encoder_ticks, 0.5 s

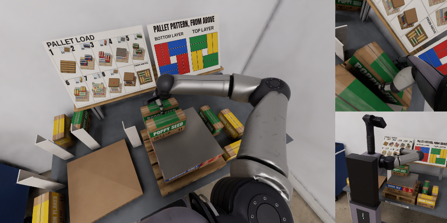R joints 104 56 71 110 -108 -66 59, 505 -152 287, -20 0 -98, 98 0 -20, 50, tips 13 9 105, 18 72 105, 3 72 105, -10 72 102. Torso joints 783. Base. Head -23 53. Camera 120 -31 787, 56 -23 -80, -39 -92 0
3227,2682,2853,3301,823,1299,2724,50,13,9,105,18,72,105,3,72,105,-10,72,102,783,0,0,2048,1787,2648

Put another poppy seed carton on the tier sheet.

3249,2678,2863,3288,855,1283,2698,60,13,3,105,18,76,106,3,77,106,-11,77,102,783,0,0,2048,1787,2648
